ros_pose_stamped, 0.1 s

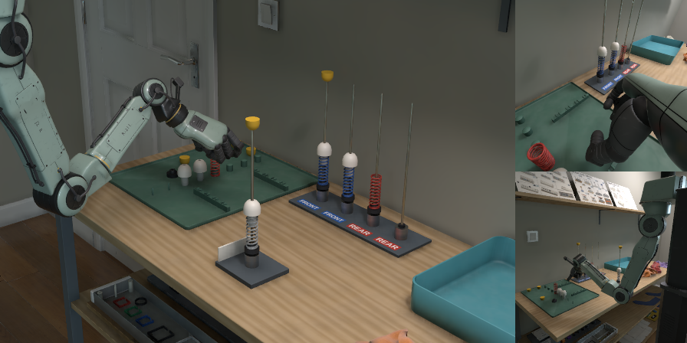R 656 138 115, 43 26 -86, 53 -85 1, 29, tips 22 23 129, 22 90 130, 8 52 89, -13 48 80. Base. Camera -289 -1628 947, 47 79 -40, 86 -51 1
pose: {position: {x: 0.6557, y: 0.1380, z: 0.1152}, orientation: {x: -0.927, y: -0.268, z: -0.254, w: 0.069}}
gripper: {position: 0.0294}
thumb: {thumb_x: 0.0218, thumb_y: 0.0227, thumb_z: 0.1289}
index: {index_x: 0.0218, index_y: 0.0904, index_z: 0.1302}
middle: {middle_x: 0.0082, middle_y: 0.0521, middle_z: 0.0894}
ring: {ring_x: -0.0133, ring_y: 0.0482, ring_z: 0.0795}
base: {forward: 0.0000, left: 0.0000, turn_left: 0.000}

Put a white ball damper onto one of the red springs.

pose: {position: {x: 0.6276, y: 0.1834, z: 0.1100}, orientation: {x: -0.925, y: -0.276, z: -0.250, w: 0.072}}
gripper: {position: 0.0296}
thumb: {thumb_x: 0.0218, thumb_y: 0.0228, thumb_z: 0.1289}
index: {index_x: 0.0220, index_y: 0.0913, index_z: 0.1304}
middle: {middle_x: 0.0082, middle_y: 0.0526, middle_z: 0.0889}
ring: {ring_x: -0.0133, ring_y: 0.0482, ring_z: 0.0796}
